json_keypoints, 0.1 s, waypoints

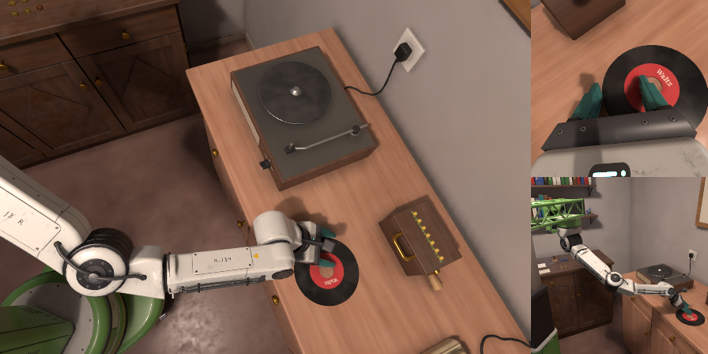R 471 -735 18, 19 -72 -67, -97 -26 0, 67. Camera 291 -561 846, 34 6 -94, 37 -93 7
{"arm": {"points": [448.3, -648.8, 98.6, 513.2, -724.0, 18.4, 429.5, -746.3, 18.4]}}

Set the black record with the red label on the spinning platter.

{"arm": {"points": [457.5, -642.9, 142.3, 520.1, -718.2, 61.7, 440.9, -739.3, 61.5]}}
